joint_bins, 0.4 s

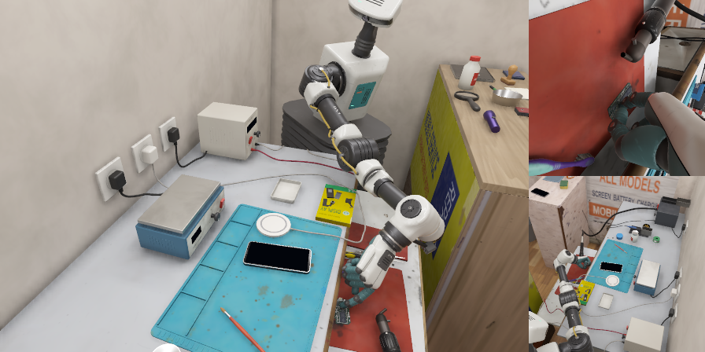R joints 81 8 26 -42 -89 10, 648 -455 38, -63 -43 -65, 73 -62 -30, 0, tips 33 78 94, 24 112 120, 6 40 64, -10 38 59, -22 37 54. Torso joints 129. Camera 1041 -865 676, -74 38 -55, 45 89 1

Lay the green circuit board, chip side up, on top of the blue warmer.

114 116 157 122 108 126 0 128 128 128 130 127 129 128 128 128 128 128 128 128 128 128 128
